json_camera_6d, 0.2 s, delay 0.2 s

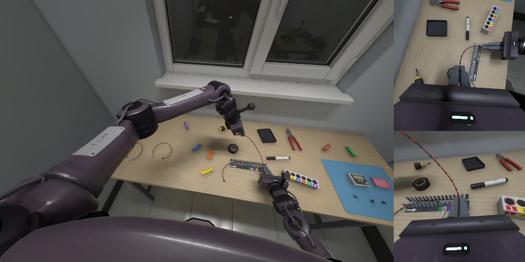R 360 200 693, 11 -40 91, 99 10 -8, 3. L 229 11 661, 54 55 64, -3 77 -64, 3. Camera 710, 0 -63 -77
{"right": {"position": [0.360, 0.200, 0.693], "rotation": [0.058, -0.909, -0.412, 0.992, 0.098, -0.077], "gripper": 0.003}, "left": {"position": [0.229, 0.011, 0.661], "rotation": [0.839, -0.327, -0.435, -0.029, 0.771, -0.636], "gripper": 0.003}}

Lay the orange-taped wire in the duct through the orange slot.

{"right": {"position": [0.364, 0.202, 0.695], "rotation": [0.068, -0.905, -0.420, 0.988, 0.120, -0.099], "gripper": 0.004}, "left": {"position": [0.235, 0.013, 0.663], "rotation": [0.839, -0.327, -0.435, -0.023, 0.777, -0.629], "gripper": 0.004}}
